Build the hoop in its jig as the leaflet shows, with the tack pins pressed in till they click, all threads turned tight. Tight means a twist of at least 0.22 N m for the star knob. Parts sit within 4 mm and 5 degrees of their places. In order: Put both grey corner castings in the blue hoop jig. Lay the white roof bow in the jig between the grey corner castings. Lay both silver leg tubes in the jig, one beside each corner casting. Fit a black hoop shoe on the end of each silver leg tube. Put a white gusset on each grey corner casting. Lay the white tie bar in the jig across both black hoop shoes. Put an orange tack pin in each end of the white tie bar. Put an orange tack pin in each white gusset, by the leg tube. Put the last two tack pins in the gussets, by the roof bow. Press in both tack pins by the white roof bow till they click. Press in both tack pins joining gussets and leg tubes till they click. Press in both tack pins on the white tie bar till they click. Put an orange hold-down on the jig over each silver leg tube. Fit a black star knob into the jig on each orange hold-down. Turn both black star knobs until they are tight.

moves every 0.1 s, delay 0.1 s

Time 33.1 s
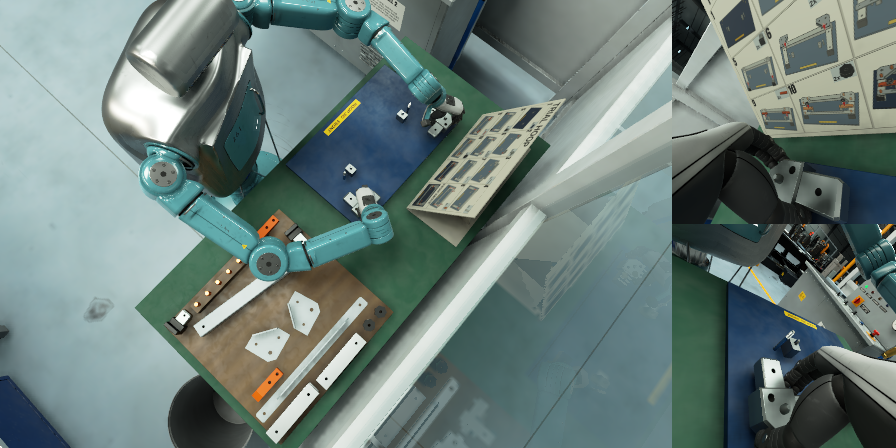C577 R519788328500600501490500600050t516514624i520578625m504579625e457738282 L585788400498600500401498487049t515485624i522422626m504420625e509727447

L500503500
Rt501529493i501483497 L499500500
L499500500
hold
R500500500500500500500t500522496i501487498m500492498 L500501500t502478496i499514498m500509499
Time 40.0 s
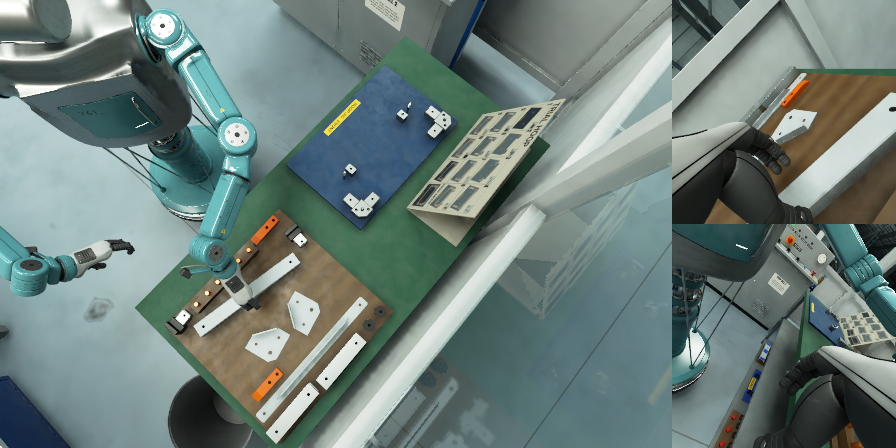C577 R344772288500600500581500559063t515508624i521586625m504586626e272730315 L434782264500600500439500580053t515487624i521419626m504419625e438724354

L500520500
L500515500
L500509500
L500504500
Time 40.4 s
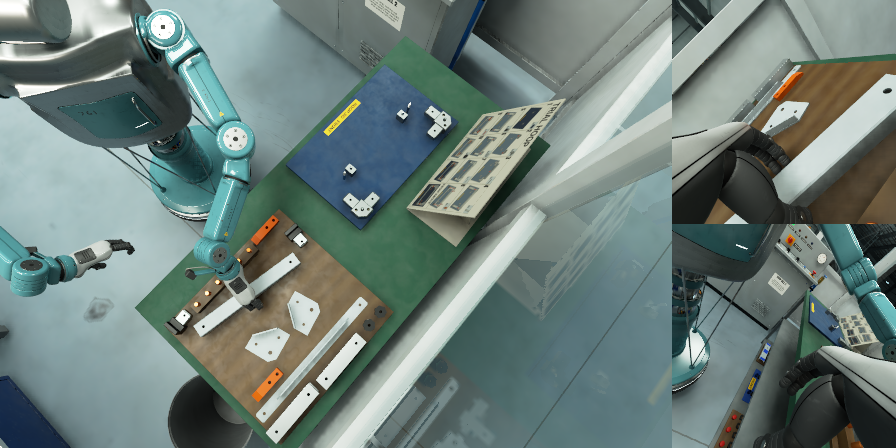C577 R344772288500600500581500559063t515508624i521586625m504586626e272730315 L435790264500600500439500580053t515487624i521419626m504419625e436729354

hold
hold
Lt500497500i500503500m500503500
Lt500491500i500508500m500509500
Lt500488500i500512500m500512500
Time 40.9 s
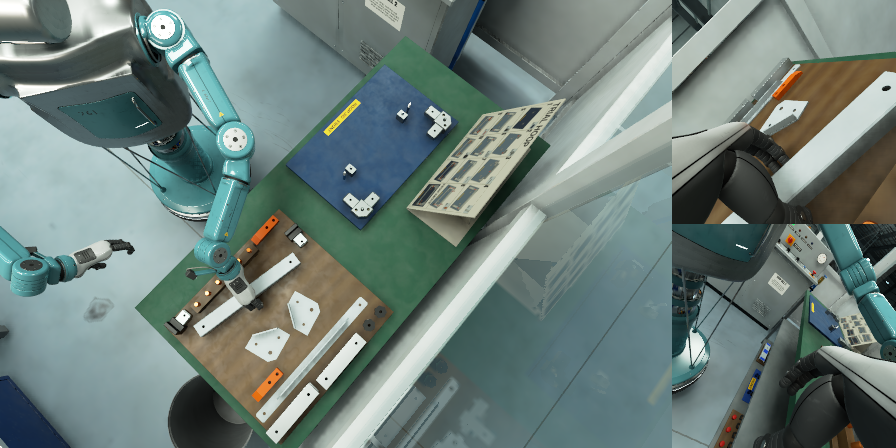C577 R344772288500600500581500559063t515508624i521586625m504586626e272730315 L434790264500600500439500580050t515486624i521420626m504421625e436729354

Lt500489500i500513500m500512500
Lt500494500i500506500m500500499
Lt501491498i499505498m500503498
Lt502480494i499511496m500506497
Lt503472491i499517495m500510497
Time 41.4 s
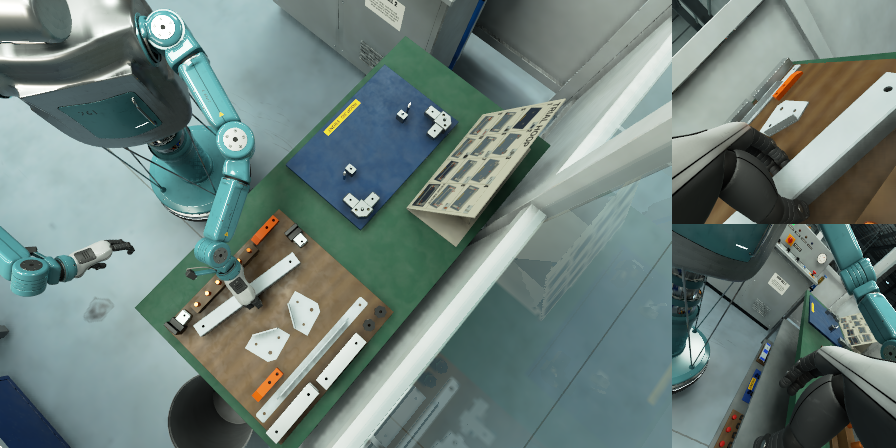C577 R344772288500600500581500559063t515508624i521586625m504586626e272730315 L435790264500600500439500580036t515480625i521429626m504428625e436729354

L501499500t502473492
L502494501t502473492i499518495m500510497
L504487502499501500500
L510476505499504500500
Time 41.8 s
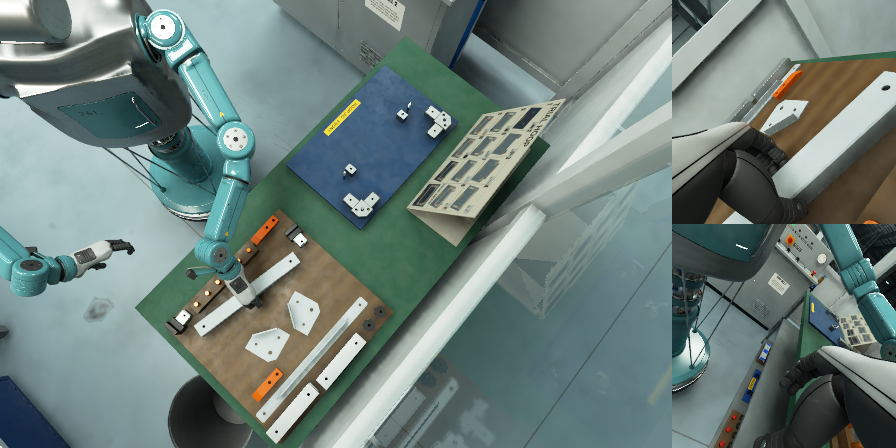C577 R344772288500600500581500559063t515508624i521586625m504586626e272731315 L435790264500600500439500580034t515478624i521429625m504429625e436729354

L519468509500507500500e525483513
L528465513500510500500e531479519
L533466516500512500500e531483523
L537472518501514501500e529488526
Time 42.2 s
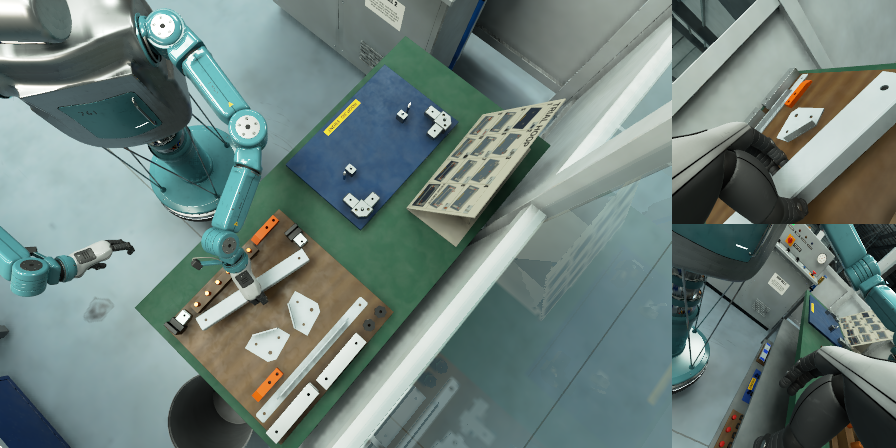C577 R344772288500600500581500559063t515508624i521586625m504586626e272730315 L442778268501600499447501585034t515478624i521429625m503429625e446723360

L540479519501515501500e526491527
L540488518500514500500e521495525
L536495517500513500500e516497521
L526499513500510500500e510498514
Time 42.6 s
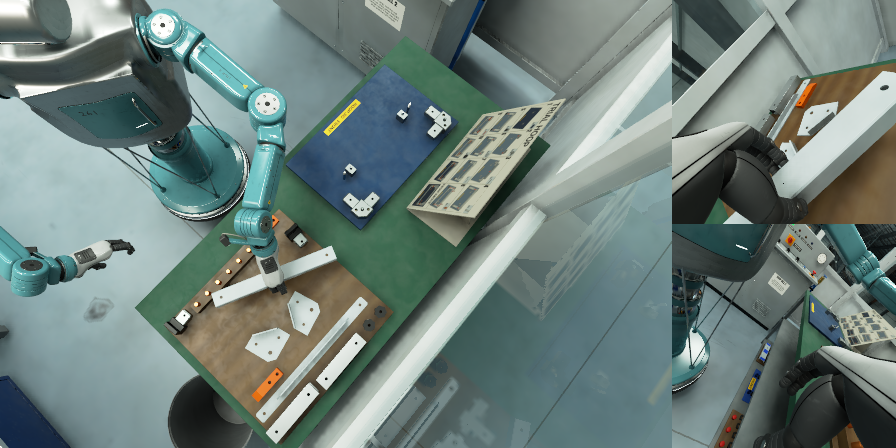C577 R344772288500600500581500559063t515508624i521586625m504586626e272731315 L459769275500600500466500594034t515478624i520429625m503429625e457719371

L516499507500506500500
L506499503
hold
hold
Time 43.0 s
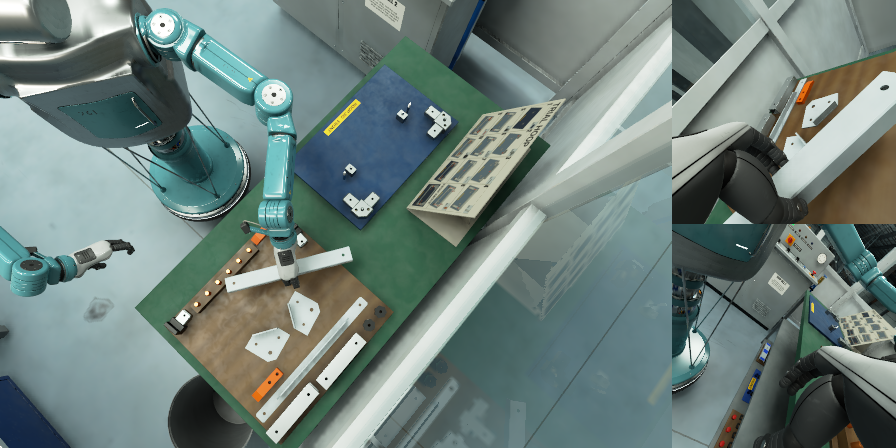C577 R344772288500600500581500559063t515508624i521586625m504586626e272730315 L467769279500600500476500597034t515478624i520429625m503429625e460718375

L500499500
B501500501
B503502507
B506505519
B510508533
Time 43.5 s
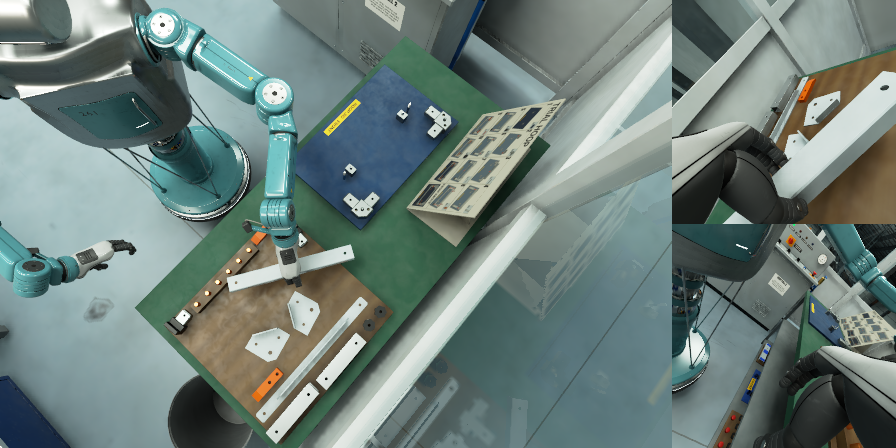C577 R347772288501600500580500560063t515508624i521586625m504586626e273730314 L469768281500600500474500597034t515478624i520429625m503429625e461718376

B514511545
Lt501473492i500518495m501510498 B518513554
B520516562
B522517568
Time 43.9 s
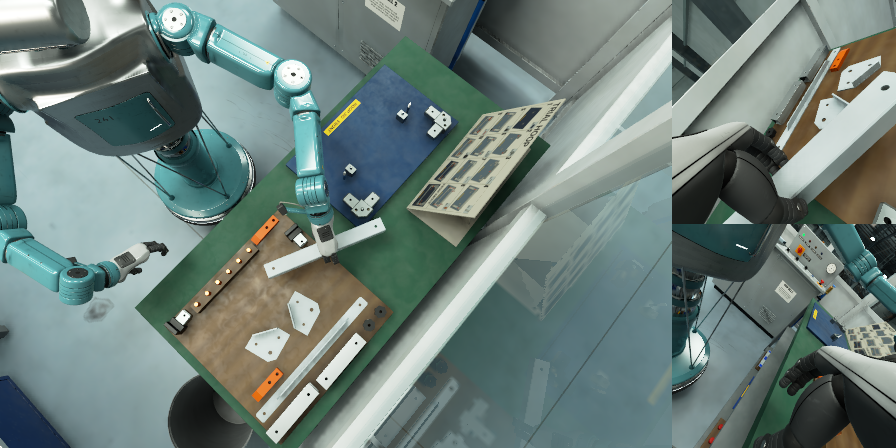C577 R373772286500600500570500572063t515508624i521586625m504586626e294730302 L495769297500600500460500592034t515478624i521429625m504429625e472718389

B523518572
B522518572
B521518570
B520517565
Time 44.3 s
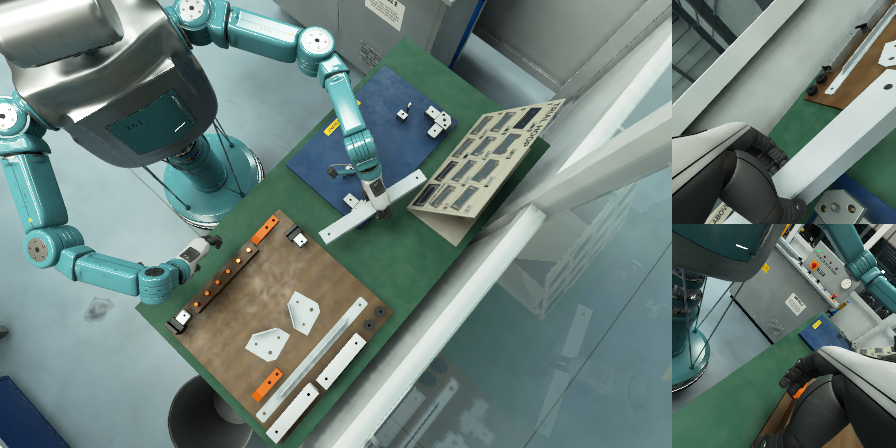C577 R412772290500600500552500585063t515508624i521586625m504586626e331730289 L529769328500600500441500581034t514478624i521429625m504428626e485718412

B519514558
B516512549
B512509538
B508506525
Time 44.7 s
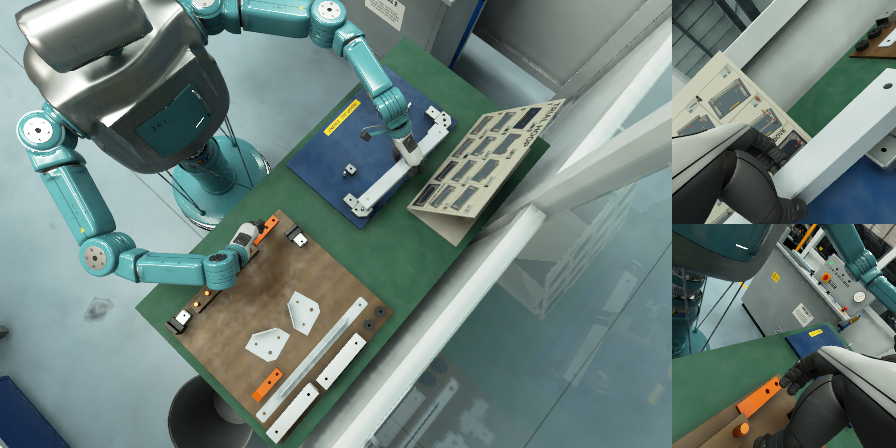C577 R443772301500600500536500593063t515508624i521586625m504586626e368730284 L551769359500600500427500568034t514478624i521429625m504428626e493718437

B504503511
hold
hold
hold
